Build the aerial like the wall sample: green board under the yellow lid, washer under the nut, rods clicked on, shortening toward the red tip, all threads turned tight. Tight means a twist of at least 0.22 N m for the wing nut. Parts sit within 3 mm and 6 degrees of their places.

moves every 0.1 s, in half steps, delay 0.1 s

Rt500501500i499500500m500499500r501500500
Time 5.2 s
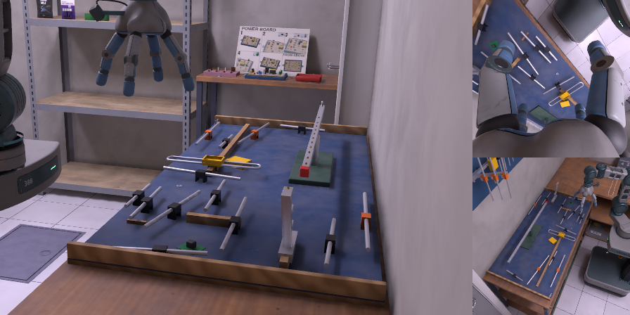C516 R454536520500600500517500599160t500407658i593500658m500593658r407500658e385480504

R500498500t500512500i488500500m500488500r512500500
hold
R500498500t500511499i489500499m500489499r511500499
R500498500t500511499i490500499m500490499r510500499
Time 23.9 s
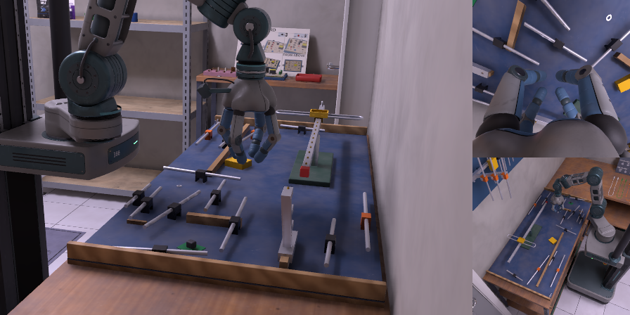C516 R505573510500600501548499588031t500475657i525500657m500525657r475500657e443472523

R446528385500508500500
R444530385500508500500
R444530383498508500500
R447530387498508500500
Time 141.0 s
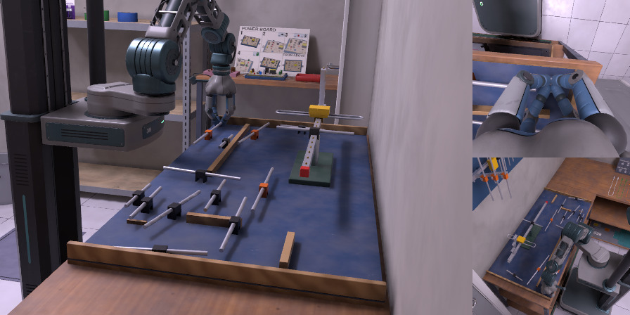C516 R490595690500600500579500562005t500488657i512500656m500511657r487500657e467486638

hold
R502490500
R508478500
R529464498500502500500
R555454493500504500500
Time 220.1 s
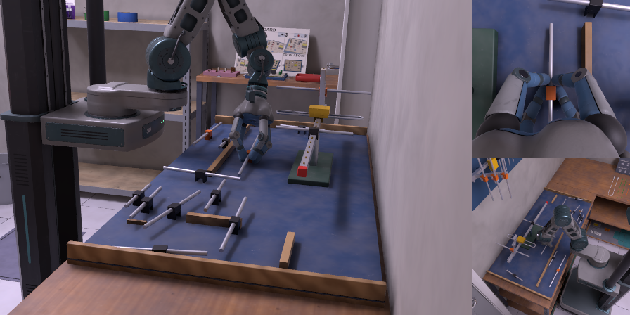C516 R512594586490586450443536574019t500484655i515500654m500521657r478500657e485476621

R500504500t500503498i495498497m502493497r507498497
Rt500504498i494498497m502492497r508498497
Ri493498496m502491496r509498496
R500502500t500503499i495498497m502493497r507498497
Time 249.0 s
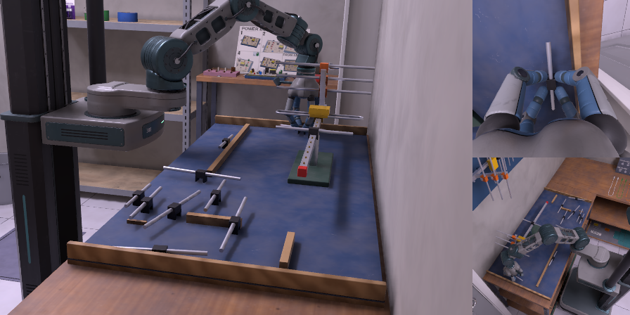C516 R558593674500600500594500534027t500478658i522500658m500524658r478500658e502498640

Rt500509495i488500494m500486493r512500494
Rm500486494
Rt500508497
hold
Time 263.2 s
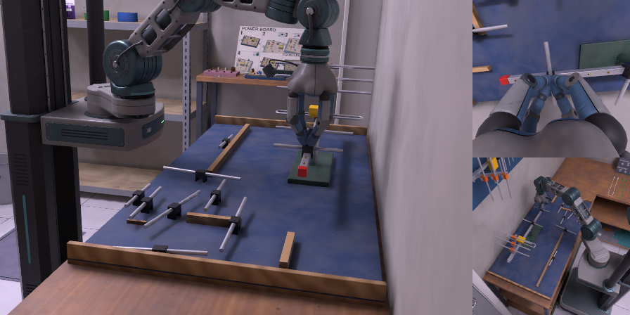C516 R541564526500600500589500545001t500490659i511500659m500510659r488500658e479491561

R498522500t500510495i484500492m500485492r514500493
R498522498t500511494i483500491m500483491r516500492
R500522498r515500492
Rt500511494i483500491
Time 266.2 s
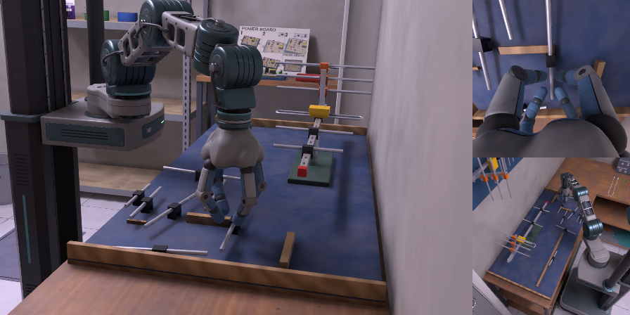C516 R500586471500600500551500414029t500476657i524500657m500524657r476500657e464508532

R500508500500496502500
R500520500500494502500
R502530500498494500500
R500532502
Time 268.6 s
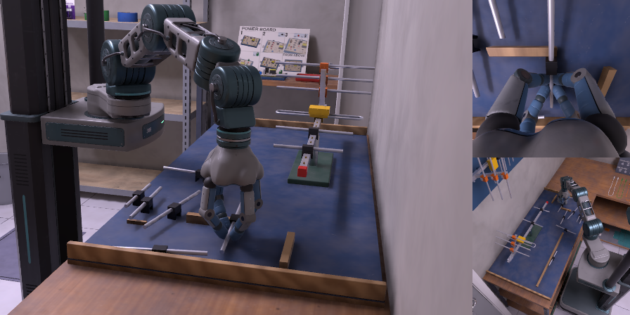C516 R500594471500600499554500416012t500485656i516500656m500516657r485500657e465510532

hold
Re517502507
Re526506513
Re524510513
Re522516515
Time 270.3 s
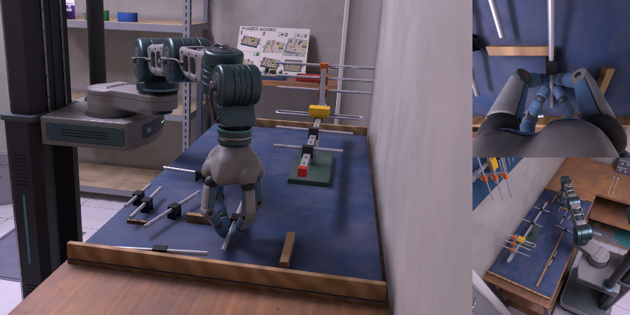C516 R501594471500600499555500416012t500485656i516500656m500516657r485500657e474527538

R516500471
R511504474
R505504485e463524462
Re469514480
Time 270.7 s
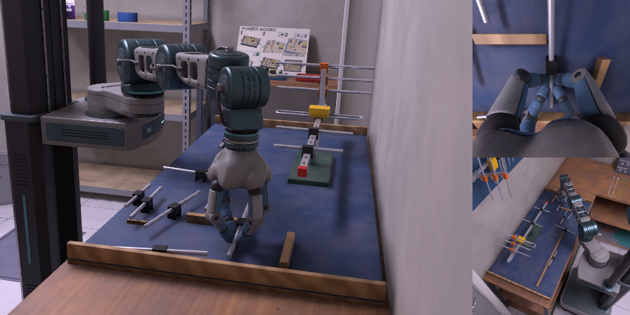C516 R504594465499600499554500416012t500485656i516500656m500516657r485500657e471530530

hold
R504500501
hold
R498500498500500498500t500505498
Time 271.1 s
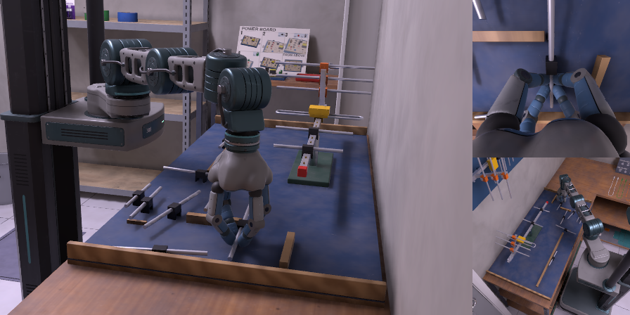C516 R504594465499600499554500416012t500485656i516500656m500516657r485500657e468531528

hold
R500500500
hold
hold
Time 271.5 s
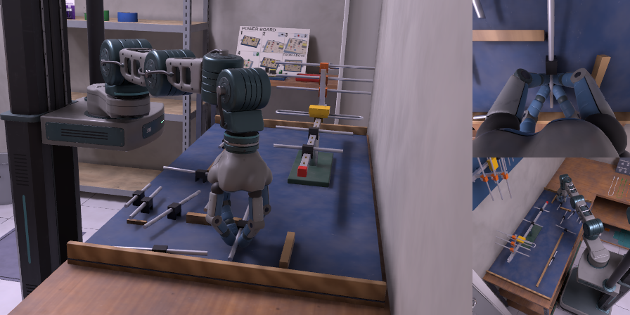C516 R504594465500600499554499416012t500485656i516500656m500516657r485500657e467532527

hold
Ri491501496r511501495
Rt500502499i496500498m500495498r505500498
Rt500499500i501500500m500501500r499500500
Rt500498500i502500500m500502500r498500500
Rt500496500i504500500m500504500r496500500
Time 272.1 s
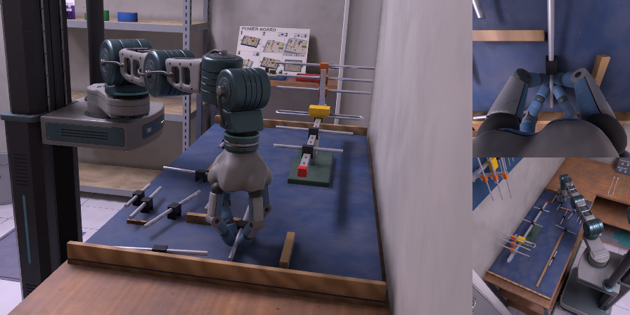C516 R504594465500600499554499416015t500484657i517500657m500518657r484500657e467532527

Rt500494500i506500500m500506500r493500500
Rt500493500i507500500m500506500r492500499
Rt500496501i503500501m500503500r495500500
hold
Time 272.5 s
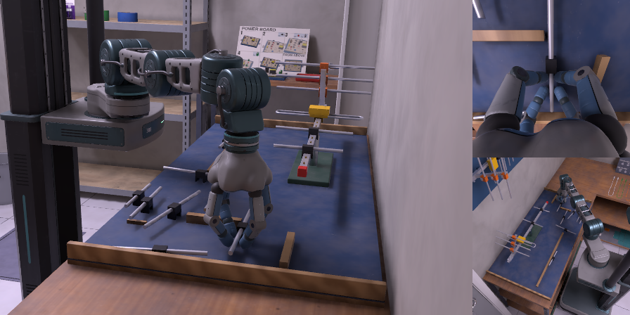C516 R504594465500600499554499416026t500478657i523500657m500523657r478500657e467532527

hold
hold
hold
hold
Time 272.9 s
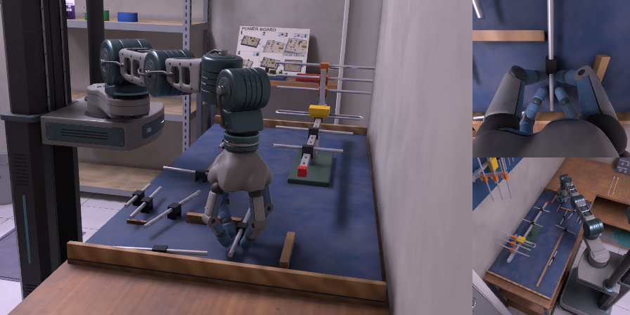C516 R504594465500600499554499416029t500476658i524500658m500524657r475500657e467532527

R500498500t500499500i502500500m500501500r499500500
R500488500t500496500i504500500m500504500r497500500
R500478502e509474504
R498470512e493426505
R497468524e478402508
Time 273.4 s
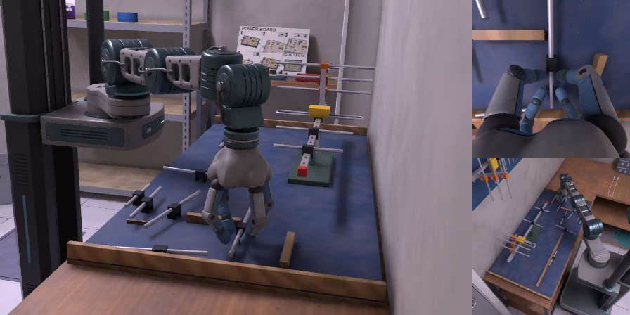C516 R504592465500600499554499416036t500472658i527500658m500527657r473500657e467525528

R488464540e467390520
R488466561500500500500e468386536
R491474564e476410538
R493484547e485448525
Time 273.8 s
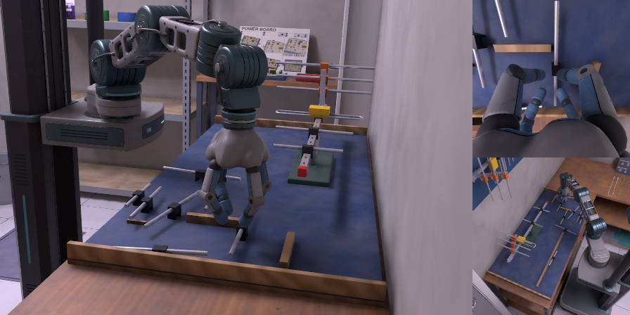C516 R502585473500600499554499416037t500472658i528500658m500528657r473500657e462507532

R504500513e499496504
R518508481502498500500
R522516474
R518518483
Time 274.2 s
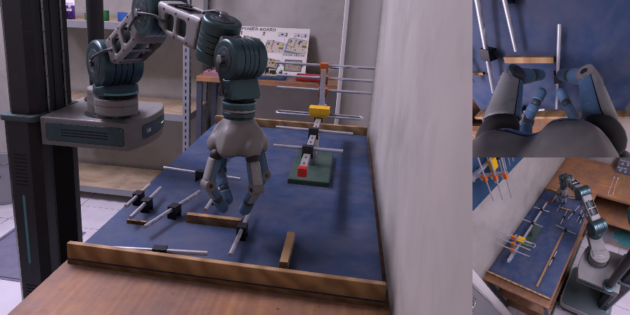C516 R504584476500600499555499417037t500472658i528500658m500528657r473500657e463507533

R509512494
hold
hold
hold
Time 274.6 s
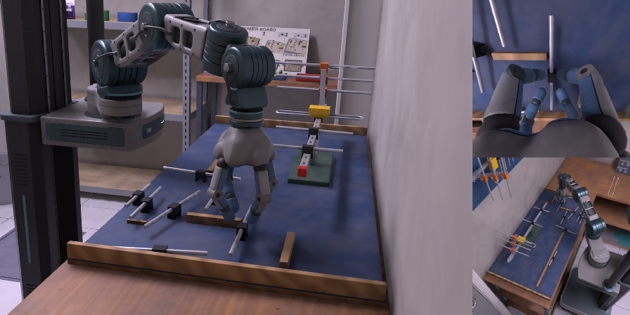C516 R506586474500600499555499417037t500472658i528500658m500528657r473500657e464509533

R500506502
R502516502502498500500
R502524500
R502528500500500500500
R500522500
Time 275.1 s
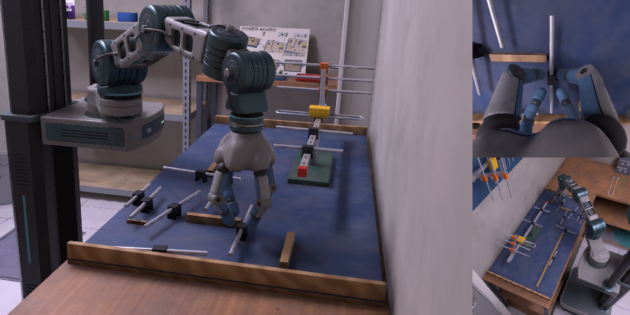C516 R506589474500600500556500417037t500472658i528500658m500528657r473500657e465511532

R498514500
R500508500
hold
hold
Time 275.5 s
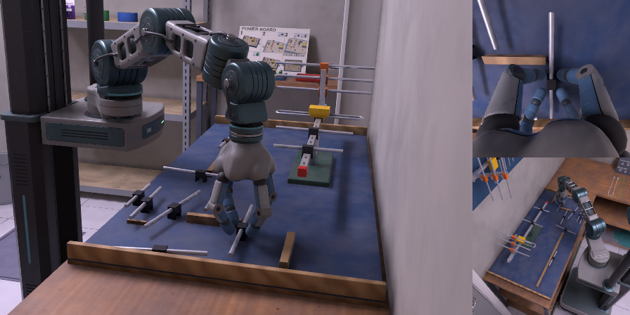C516 R506593474500600500556500417037t500472658i528500658m500528657r473500657e465512532

Rt500505500i494500500m500496500r505500500
hold
Rt500505500i494500500m500496500r505500500
Rt500505500i494500500m500496500r505500500
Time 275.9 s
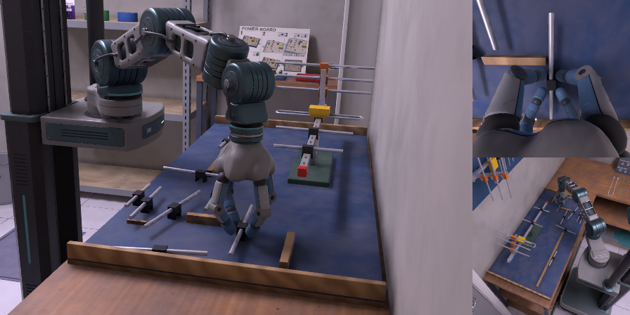C516 R506593475500600500556500417031t500476658i524500658m500525657r476500657e465512532

Rt500505500i499500500m500496501r500500499
Rt500502499i496500498m500498499r503500499
Rt500504497i491500495m500493496r508500496
Rt500507496i487500494m500489494r513500495
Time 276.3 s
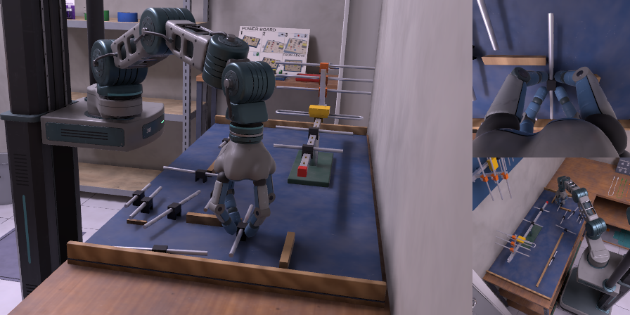C516 R506593475500600500556500417026t500479658i522500658m500524658r477500658e465512532

Rt500508496i487500494m500488494r513500494
Rt500507497
hold
hold
R500490502
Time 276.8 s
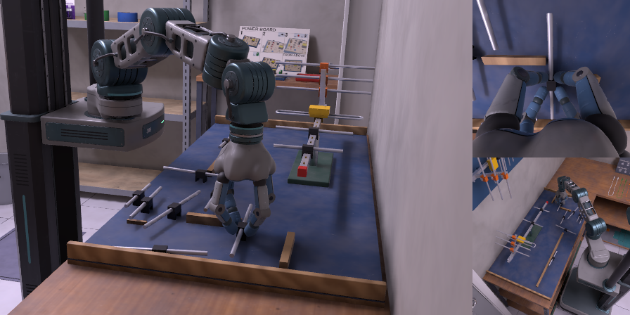C516 R506593475500600500556500417024t500479657i520500657m500523657r478500657e465512532

R503480507500498500500
R509466524500490500500
R520456545500482500500
R527442567500474500500
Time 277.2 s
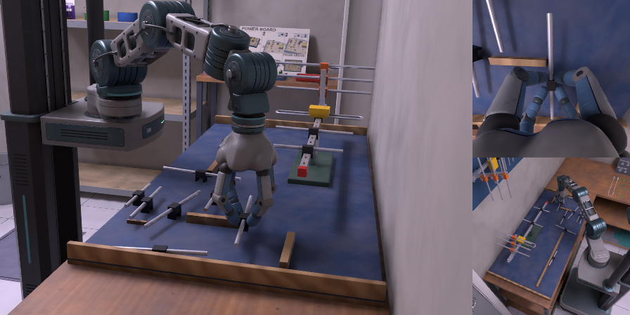C516 R508587479500600500561500421024t500479657i520500657m500523657r478500657e465505535

R534432582500466500500
R538426593500464500500
R541428600502462502500
R541432602502462502500e499458555
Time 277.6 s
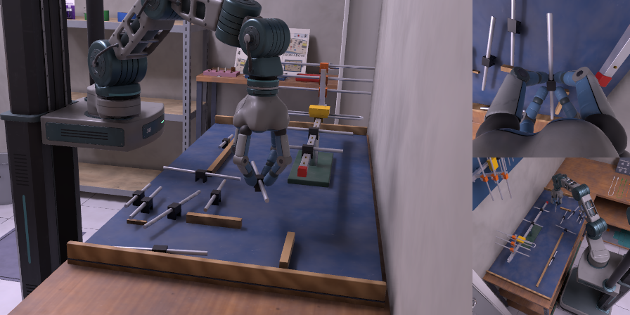C516 R516572498500600499579499439024t500479657i520500657m500523657r478500657e464491548

R542436604502462500500
R540442608502462500500
R541448612502460500500
R544460615502460502500
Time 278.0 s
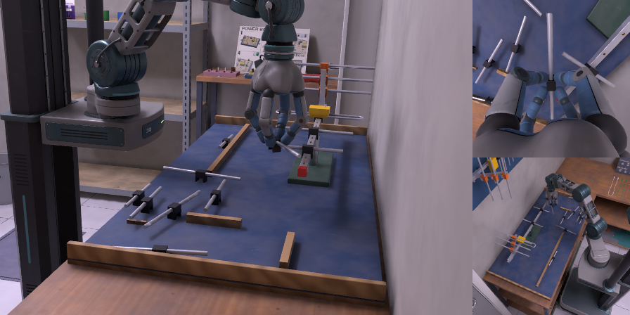C516 R523561518500600499592499461024t500479657i520500657m500523657r478500657e464485557

R542468615502462502500
R544482617502462500500
R545492619502462500500
R545502619500462500500
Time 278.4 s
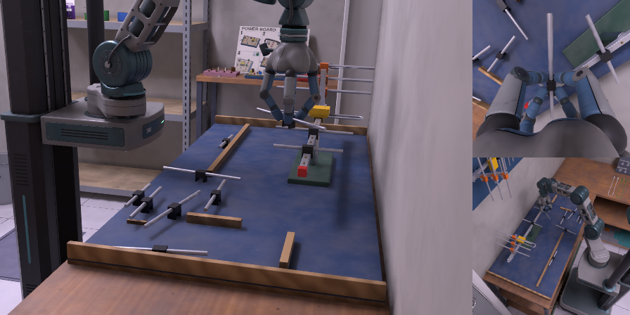C516 R534555546500600500600500492024t500479657i520500657m500523657r478500657e467480571

R550508618500460500500e526504542
R550512616502460500500
R549516614502460500500
R552520615500460500500
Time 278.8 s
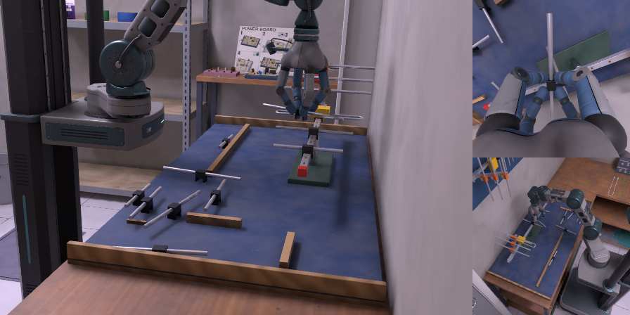C516 R544557571500600500598500521024t500479657i520500657m500523657r478500657e474481580

R553522613500460500500
R547522601502464500500
R540520586502468498500
R529516559500478498500
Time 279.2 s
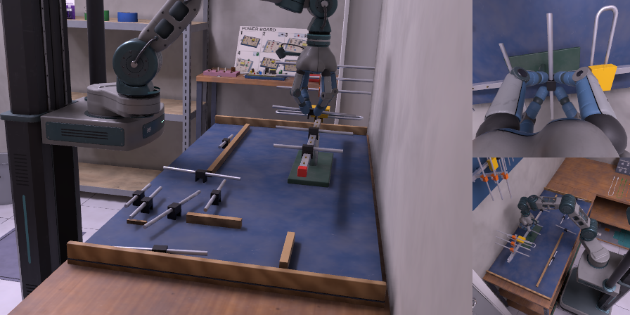C516 R555562593499600500588500547024t500479657i520500657m500523657r478500657e484484590

R516512534500486500500
R507508514
hold
R500500500500500498500
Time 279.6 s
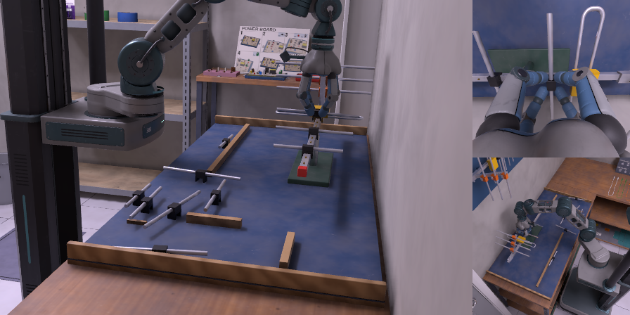C516 R557564597499600500585501552024t500479657i520500657m500523657r478500657e486486593

hold
hold
R500500500
R500504500
R500508498500502500500
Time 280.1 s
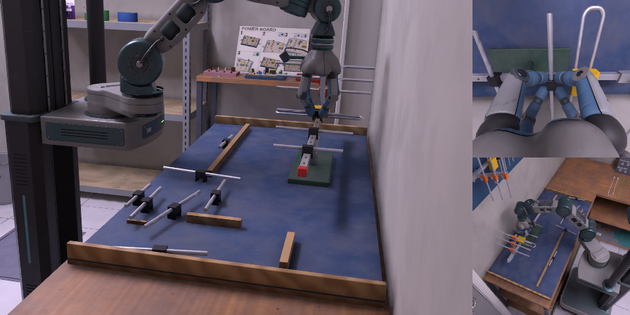C516 R557564597500600500585500552024t500479657i520500657m500523657r478500657e486486593

R500512498
R500512498i488501495m499488495r512501495
R500512500i488501495m499488495r512501495
R500510502i488501495m499488495r512501495
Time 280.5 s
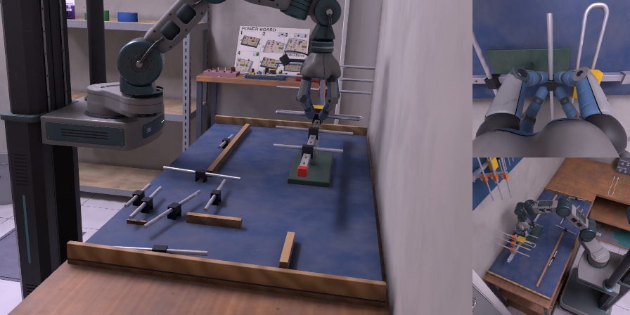C516 R557566597500600500586500552024t500479657i520500657m500523657r478500657e486486592

R500510502i488501494m499488494r512501494
R500512500i488501494m499488494r512501494
R500512500i488501494m499488494r512501494
R500514500i488501495m499488495r512501496
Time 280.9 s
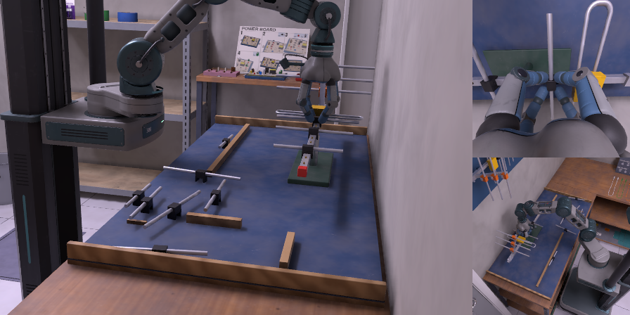C516 R557568597500600500586500552024t500480657i520500657m500522657r478500657e487487592

R500518500i488501495m499488495r512501496
R500522500i489501495m499488495r512501496
R500524498t500506498i489502495m499488495r512502495
R502520498i490502496m499488495r512502495e503512496
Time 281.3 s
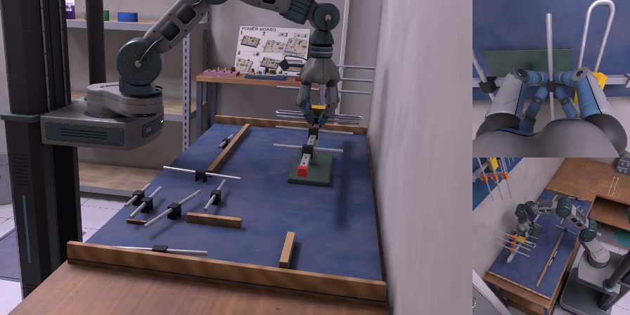C516 R557570597500600500586500552023t500480656i519500657m500522656r478500657e487487592

R502518498t500506497i489500495m500489495
hold
hold
R502508498t500503499i494500498m500494498r507500497
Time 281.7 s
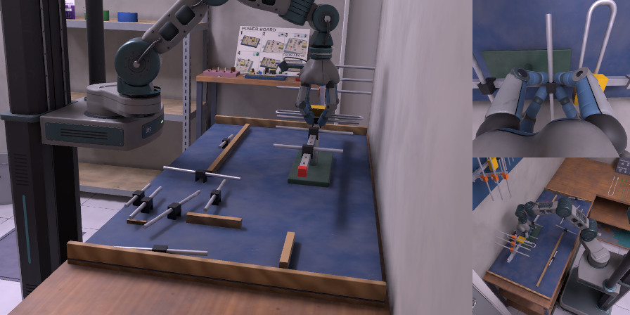C516 R557570597501600500586499552023t500481656i519500656m500522656r478500657e487488592

R502502498t500501500i499500500m500499500r501500500
R502500498t500498500i502500500m500502500r498500500
Rt500496500i504500500m500504500r496500500
Rt500490500i510500500m500509500r491500500
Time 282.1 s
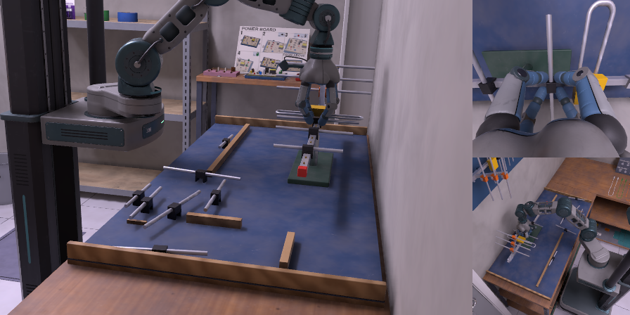C516 R557570597500600500586500552028t500478656i522500657m500525657r475500658e487487592

Rt500490501i512500500m500510500r491500500
R500500500i508500501m500505501r495500500
R500498500m500501501
R500486500i501500500
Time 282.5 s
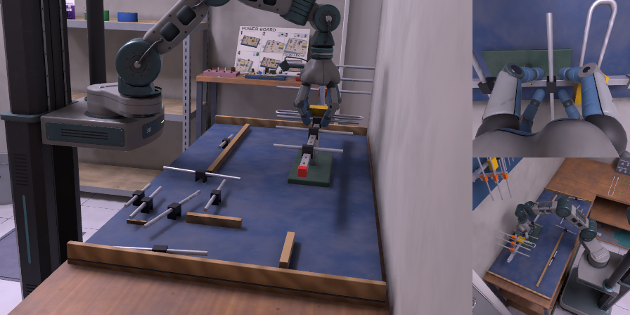C516 R557570597500600500586500552045t500468657i532500658m500533657r468500658e487488592

R498474498t500504500i496500500m500495500r504500500
R488464487500506500500t500503499i495500498m500496498r505500498
R477462471500514500500t500503500i497500500m500497500r503500500
R458466445500526500500t500502500i496500499m500496499r504500499
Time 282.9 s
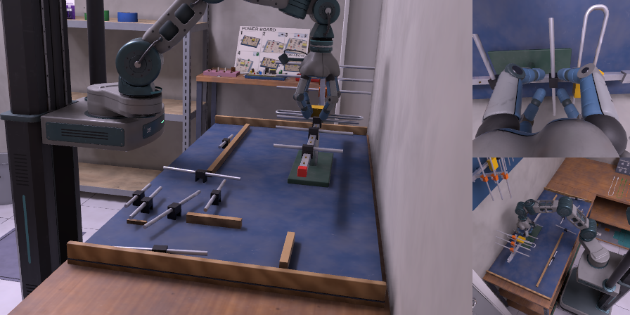C516 R555563594500600500588500548038t500472657i528500657m500529657r472500657e483485591

R440474423500538500500t500500501i500500501m500499501r500500501
R426484410500544500500t500502499i496500499m500497499r503500499
R421492407500546502500t500499500i501500501m500501501r499500501
R421500405500548502500
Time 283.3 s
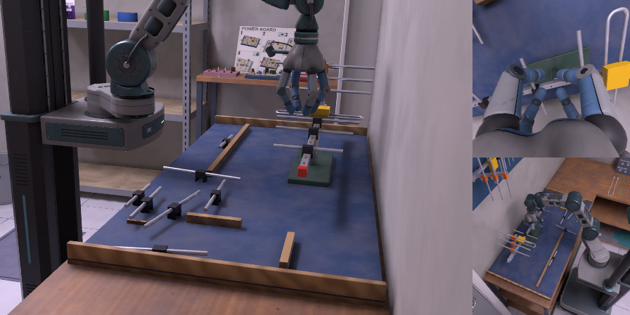C516 R540559576501600500598499519035t500473657i526500657m500527657r474500657e469478582

R421508405502548502500t500499501
R421514405502546500500i501500500
R419518406500544500500e440494462
R418522408500544500500
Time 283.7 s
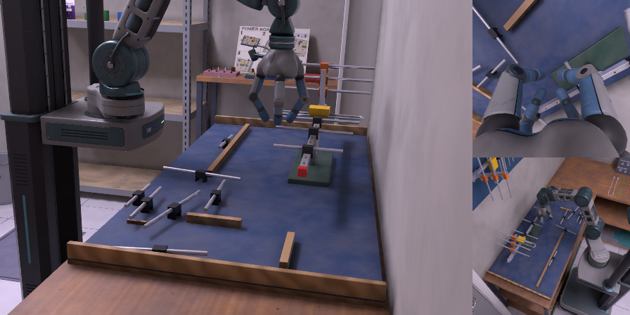C516 R523562556500600500599500484037t500472658i528500657m500528658r472500658e456475574

R418528408500544502500
R420532411500544502500
R420536412500544500500
R418538410500544500500
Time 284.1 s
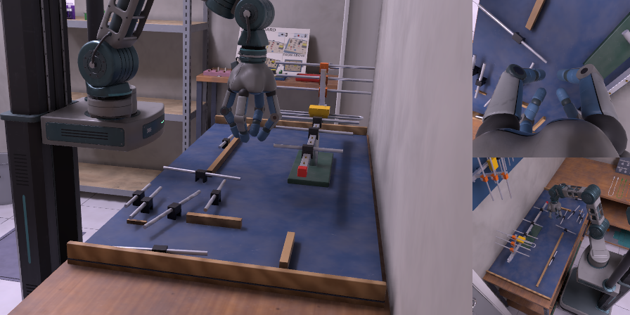C516 R506569537500600500588500453037t500472658i528500657m500528658r472500658e446475567

R420538411498546500500
R424538411498546500500
R424536411500546500500
R423536407500548500500e475520450
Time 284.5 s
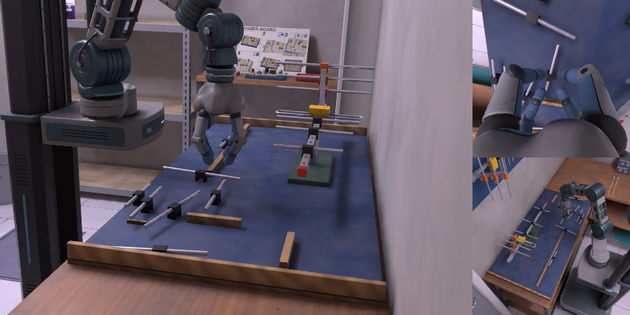C516 R489577518500600500568500426037t500472658i528500657m500528658r472500658e441477559

R426536410500548500500e475522450
R433532419498544500500e480522455
R445528430498536500500
R461524449498526502500
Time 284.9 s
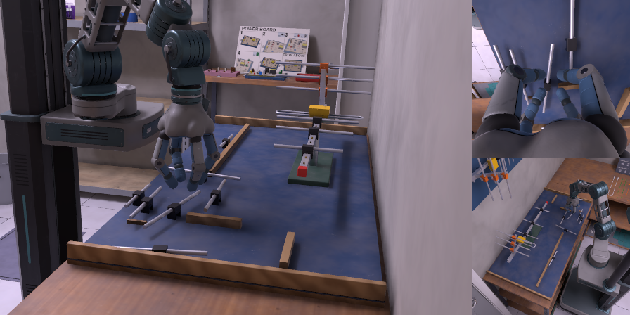C516 R476583502500600500543500410037t500472658i528500657m500528658r472500658e437480551

R477518471500516502500
R492508488
R499502496498502500500
hold
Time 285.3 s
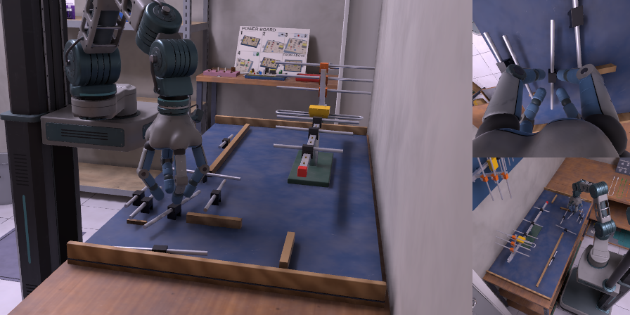C516 R472586496500600500534500406037t500472658i528500657m500528658r472500658e436483546

R500500502
hold
R502506500
R504516501
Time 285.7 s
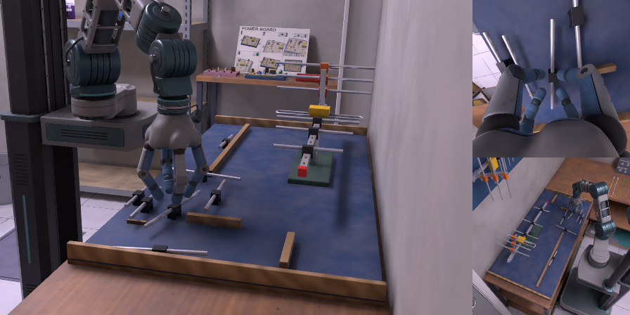C516 R472587496500600500534500406037t500472658i528500657m500528658r472500658e436483546

R504524501
R500528500
R500522500
R500516500
